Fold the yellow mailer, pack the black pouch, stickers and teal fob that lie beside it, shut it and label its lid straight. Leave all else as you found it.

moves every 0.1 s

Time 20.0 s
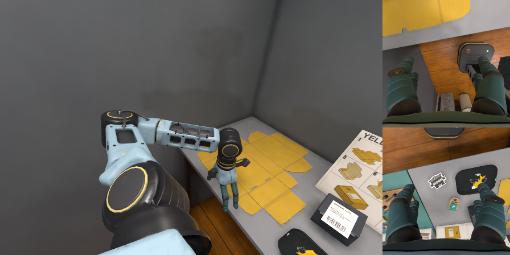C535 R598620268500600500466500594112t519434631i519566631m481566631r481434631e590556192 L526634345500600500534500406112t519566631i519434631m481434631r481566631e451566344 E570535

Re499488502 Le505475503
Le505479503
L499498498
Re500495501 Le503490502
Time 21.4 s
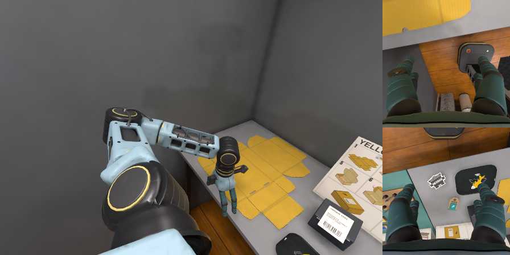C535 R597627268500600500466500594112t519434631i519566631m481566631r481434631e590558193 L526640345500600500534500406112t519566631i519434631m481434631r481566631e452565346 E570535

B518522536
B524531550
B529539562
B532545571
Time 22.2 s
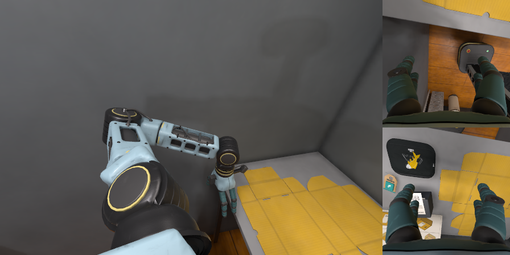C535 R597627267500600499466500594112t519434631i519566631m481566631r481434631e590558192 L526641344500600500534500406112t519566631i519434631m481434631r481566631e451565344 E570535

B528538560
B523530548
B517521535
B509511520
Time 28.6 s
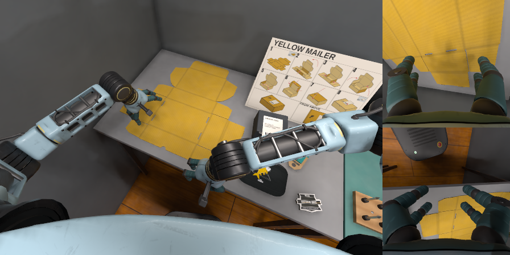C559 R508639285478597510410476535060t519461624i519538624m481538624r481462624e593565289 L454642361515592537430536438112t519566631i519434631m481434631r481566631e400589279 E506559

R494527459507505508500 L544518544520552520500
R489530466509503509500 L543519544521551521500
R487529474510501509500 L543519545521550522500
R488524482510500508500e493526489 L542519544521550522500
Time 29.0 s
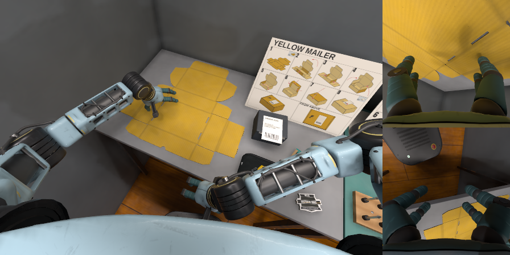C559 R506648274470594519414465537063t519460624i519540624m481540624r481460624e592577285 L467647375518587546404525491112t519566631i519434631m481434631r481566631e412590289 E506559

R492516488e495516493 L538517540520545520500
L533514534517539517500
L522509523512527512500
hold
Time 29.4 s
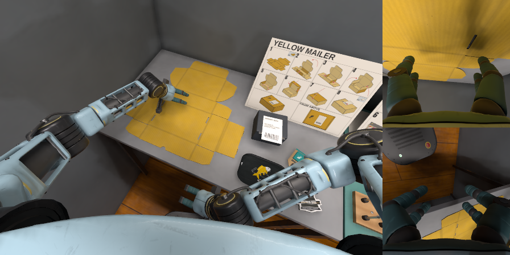C559 R503652271466591524415459534063t519460624i519540624m481540624r481460624e591581283 L478652387523582552407504536112t519566631i519434631m481434631r481566631e424588296 E506559

hold
L502500500
hold
hold
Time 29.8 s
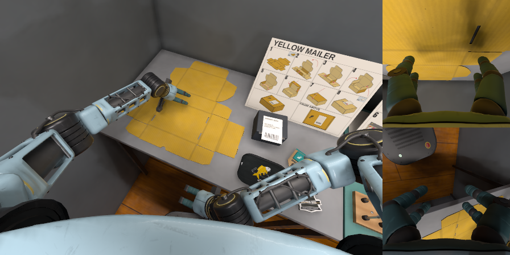C559 R503652271466591524415459534063t519460624i519540624m481540624r481460624e591581283 L479653388524581553409500541112t519566631i519434631m481434631r481566631e426588297 E506559

hold
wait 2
L500499497
hold
hold
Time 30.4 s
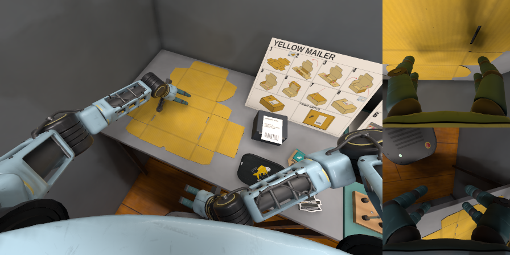C559 R503652271466591524415459534063t519460624i519540624m481540624r481460624e591581283 L479653388524581553409500541112t519566631i519434631m481434631r481566631e425588297 E506559

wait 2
Lt500501500i500499500m500499500r500501500
Lt500508496i500492496m500492496r500508496
Lt500518490i500482490m500482490r500518490
Lt500524484i500476484m500476484r500524484
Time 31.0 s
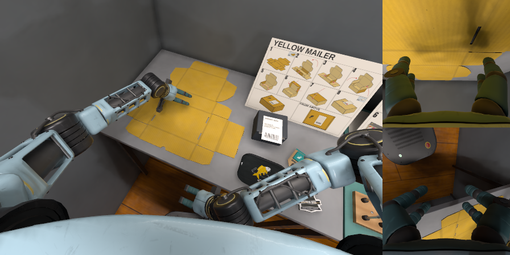C559 R503652271466591524415459534063t519460624i519540624m481540624r481460624e591581283 L479653388524581553409500541112t519578625i519423626m481423626r481576626e425588297 E506559

Lt500521486i500478485m500478485r500522485
hold
hold
hold
hold
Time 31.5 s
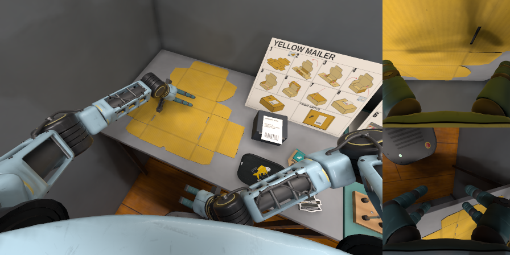C559 R503652271466591524415459534063t519460624i519540624m481540624r481460624e591581283 L479653388524581553409500541112t519594613i519405613m481405613r481595613e425588297 E506559

L500510498
L500520497
L500527497
L500527497
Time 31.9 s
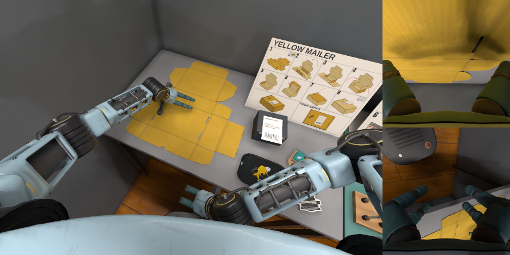C559 R503652271466591524415459534063t519460624i519540624m481540624r481460624e591581283 L479658387524581553409500541112t519594613i519405613m481405613r481595613e427589296 E506559

L500523497
L499519498
L500513498
hold
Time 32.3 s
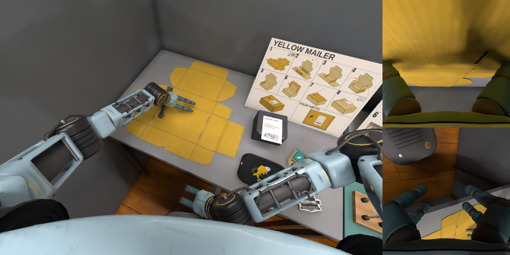C559 R503652272466591524415459534063t519460624i519540624m481540624r481460624e591581283 L479663388524581553409500541112t518596612i519404612m481405613r481595613e431591296 E506559

hold
Lt501498501i500502501
hold
Lt502497502
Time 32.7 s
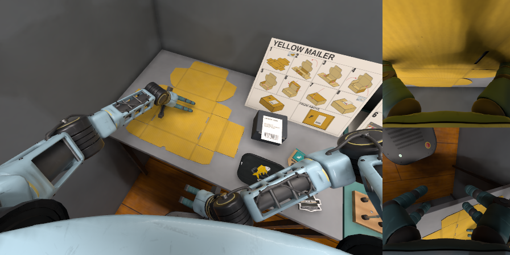C559 R503652272466591524415459534063t519460624i519540624m481540624r481460624e591581284 L479663388524581553409500541112t517595613i519405612m481405613r481595613e431590297 E506559

L500506497i500502501
L500507492498501501500i500502501
L499508485496501502500t503499500
L495509475492501503500t503500500
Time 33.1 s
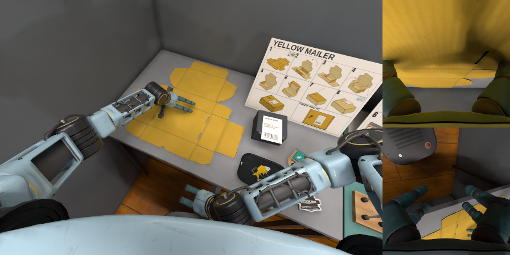C559 R503652272466591524415459534063t519460624i519540624m481540624r481460624e591581284 L479663387523582552409500541112t517593614i519407614m481405613r481595613e431590297 E506559

L490510466489501505500
L486511460487500506500t504501499
L484511458486500507500
L483511458485500507500i500499499
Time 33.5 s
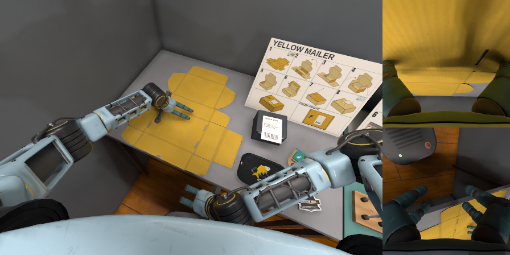C559 R503652272466591524415459534063t519460624i519540624m481540624r481460624e591581284 L476664375519590540409501541112t518595613i519407614m481405613r481595613e424591295 E506559

L483511457485500508500i500498498
L483511457485499508500
L484511457485499507500
L484510457485499507500i500499499
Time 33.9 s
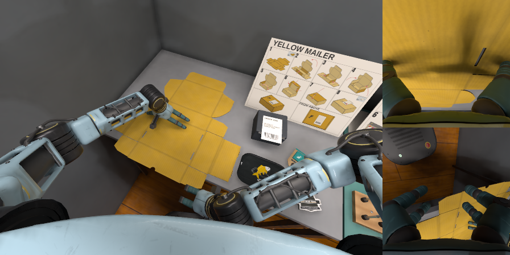C559 R503652272466591524415459534063t519460624i519540624m481540624r481460624e591581284 L472665363511596525409500541112t519595612i519406613m481405613r481595613e419591293 E506559

L484510457485500507500e487498495
L484510457485500507500
L484510458485500506500
L484510460485500506500
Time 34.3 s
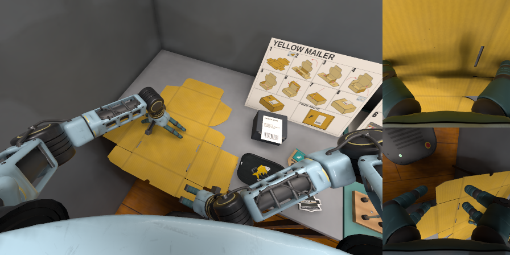C559 R503652272466591524415459534063t519460624i519540624m481540624r481460624e591581284 L468666352505599512409500541112t520595612i519405612m481405613r481595613e415590292 E506559

L486510463486500505500i500501500
L489509472490500504500i500501501
hold
Lt501499500i500501500m500501500
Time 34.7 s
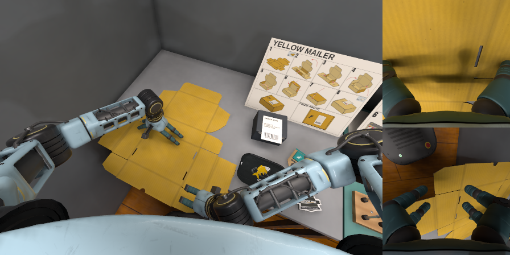C559 R503652272466591524415459534063t519460624i519540624m481540624r481460624e591581283 L465666344500600501409500541112t520595612i519405612m481404612r481596612e413590290 E506559

Lt501499501
Lt500499500i500502501r500498501
Lm500502501
Lr500497502
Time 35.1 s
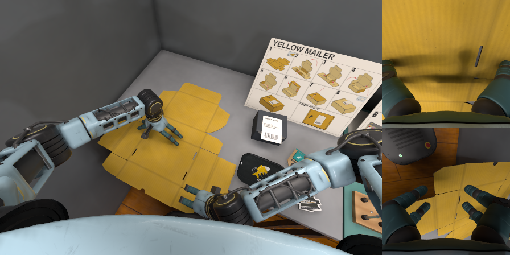C559 R503652272466591524415459534063t519460624i519540624m481540624r481460624e591581283 L465666343500600500409500541112t519593613i519406613m481406613r481594613e413590291 E506559

L496509499500498500500
L496509503500497500500t501501499i500500499m500500499
Li500499499
hold
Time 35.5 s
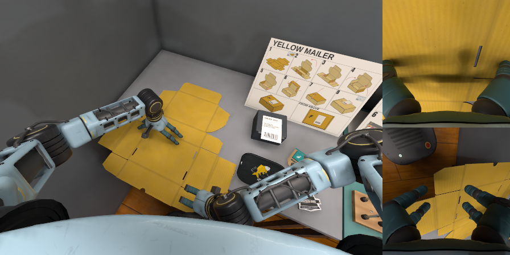C559 R503652272466591524415459534063t519460624i519540624m481540624r481460624e591581284 L464666345500600500409500540112t519594613i519406613m481407614r481593614e414590292 E506559

L496509502499497500500t500501499m500499499r500500499
hold
Lm500499499
Lm500500499r500501498
R499502501 Lr500502498
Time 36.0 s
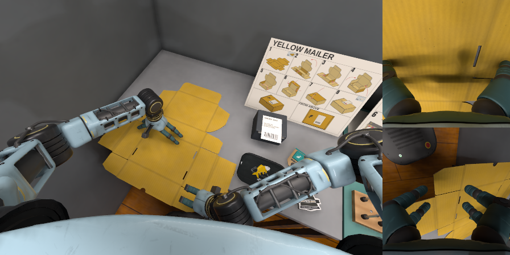C559 R503652272466591524415459534063t519460624i519540624m481540624r481460624e591581284 L464666345500600501408499540112t519594613i519405612m481405612r481592614e414590292 E506559

R496510498500501500500 Lt500502498r500502497
R493520495 Lr500503497
R490532496500502500500
R486536501 Lr500503497
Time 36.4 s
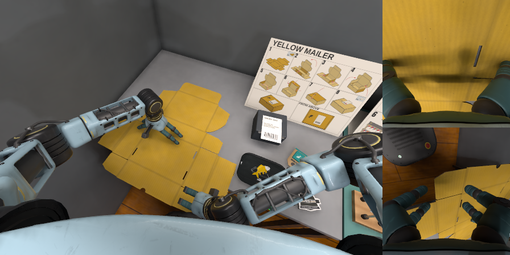C559 R502656272466591525416459535063t519460624i519540624m481540624r481460624e589585283 L464666345500600501408500540112t519594613i519405612m481406613r481593614e414590292 E506559

R478526508
R471507514e473507509 Lm500498498
R470482515e475496515
R471462516 Lt499501499
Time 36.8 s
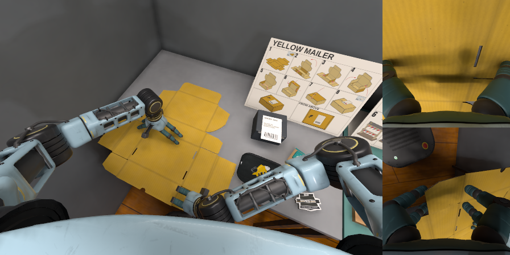C559 R496662273466591525416459536063t519460624i519540624m481540624r481459624e581588284 L464666345500600501408500540112t519595612i519406613m481406613r481594613e414590292 E506559

R468455516 Lr500502497
R462457518500499499500
R453472519501499497500 Li500501500
R446488520503500495500r500502500e442499512 Lr500503496
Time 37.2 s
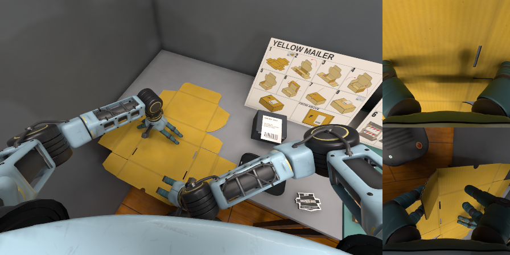C559 R484649279467591525416460535064t519460624i519540624m481540624r481459624e573585290 L464666345500600501408500540112t518595612i519405612m481405612r481593614e414590292 E506559

R446507518504501493500 Lt500499500r500504496
R450522516506501491500r500502500
R462532514505501491500r500501500 Lr500504496
R473535513505501491500 Lt500501499r500504496
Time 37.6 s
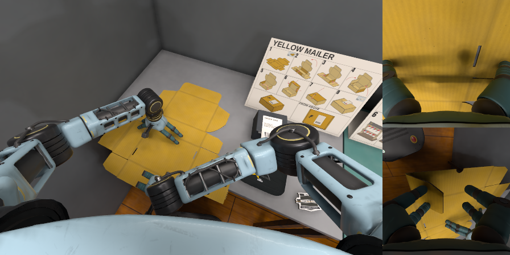C559 R470653284475592530413466534064t519460624i519540624m481540624r481460624e554587290 L464666345500600500408500539112t518593614i519406613m481405612r481594613e414590292 E506559

R483533511504501493500 Lt500502498
R489528509503501494500
R494519506 Lt501501499m500501500
R497509503t500501500 Lr500501498
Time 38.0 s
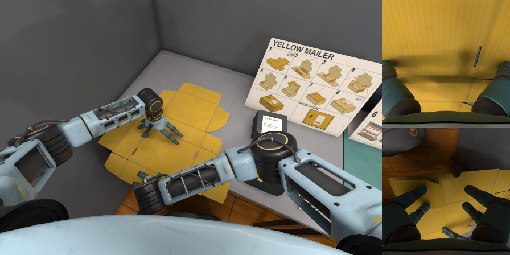C559 R465661287482593533411471534064t519459624i519540624m481540624r481460623e545589287 L464666345500600500408500539112t518595613i519406613m481405612r481596611e414590292 E506559

R501496501498500501500r500500501 Li500499499r500501499
R505481499494500504500e515492509 Lm500499499r500500499
R509465496491500505500t500501500e524487515
R514453495489500504500e528483517 Li500499499
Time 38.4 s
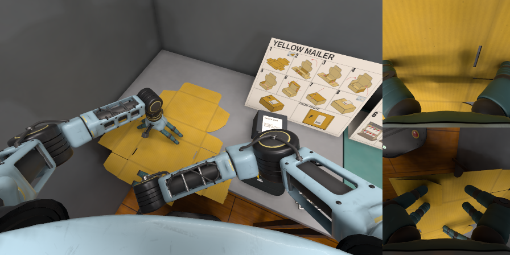C559 R466658286482594529411472536063t519461623i519540624m481540624r481460624e548588288 L464666345500600500408500539112t519595612i519405612m481405612r481595612e414590292 E506559

R517447496487500502500e527481516 Lr500501499
R520446499486501500500 L498506499
R529454509489501499500 L497496498
R538464520492502499500t500499500 L495485494
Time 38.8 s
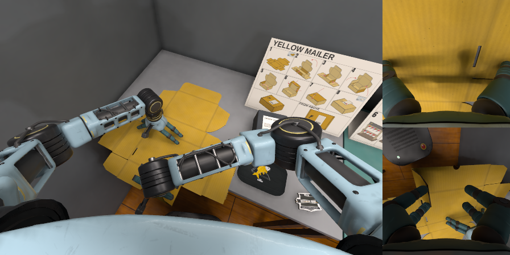C559 R472642285481597517412476540063t519461623i519540624m481540624r481460624e556582292 L464666344500600500408500539112t519595612i519405612m481405612r481595612e414590291 E506559

R548477532496503500500 L489483480499499500500i500501500
R554486538499504501500 L484485465500501500500r500499500
R557491540502504501500 L480492452t499500500i500499499
R559494541503504501500 L478498447500502500500
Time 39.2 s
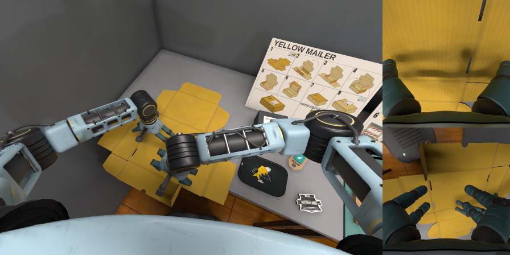C559 R485637293481597514413477543064t519460623i519540624m481540624r481460624e573578292 L461662338500600500408500539112t519594613i519409616m481406613r481593614e406588285 E506559

R558497543504503502500 L477503448
R559500544504502502500e555482484 L479507452498501499500
R559505543507501503500 L484513465i500499499r500505496
R559510542509498503500 L491517478499501500500
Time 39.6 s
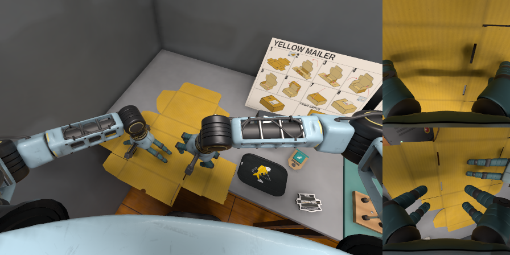C559 R504636308479596519415473545064t519460623i519540624m481540624r481460624e591572288 L454664322501600500408501540112t518594613i519406613m481406613r481590616e396585277 E506559

R558516540512496504500 L496515489
R557520538513494504500
R550520532513494504500 L499507497499500500500t501500500
R540517526511495503500 Li500499499
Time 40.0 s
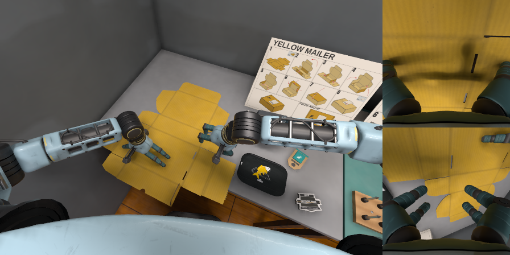C559 R519640320474592528414465538064t519460623i519540624m481540624r481460624e604570279 L453666320500600500409500541112t518595612i519406613m481406613r481595613e394586276 E506559

R526512516508497501500 Lt501499501m500499499
R514506508505498500500
hold
Li500499499m500499499
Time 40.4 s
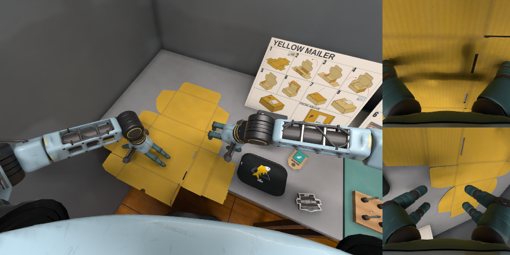C559 R527644325471589535414460531064t519460623i519540624m481540624r481460624e608570275 L453666320500600500409500541112t518595612i519406613m481406613r481595612e395586277 E506559

R499500500
Lt501498502
R499501500 L499506497500500499500r500499501
R498508501 L499506497505499497500
R497517502 L499506497511499494500
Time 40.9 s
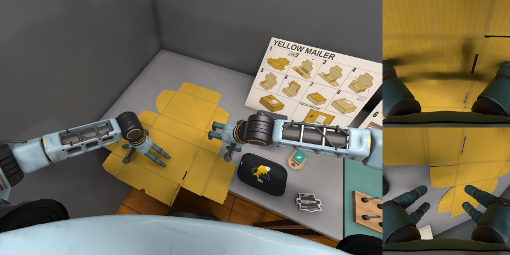C559 R528644326471589535414460531064t519460623i519540624m481540624r481460624e608570275 L453666320501600501409500541112t519596612i519405613m481405613r481595612e394586276 E506559

R497526503 L499506497516499492500
R496530503e490511505 L499506498517499492500t500497503
R497530503500499500500 L500506498513499493500
R496527503 L500506498t501496504r500498502
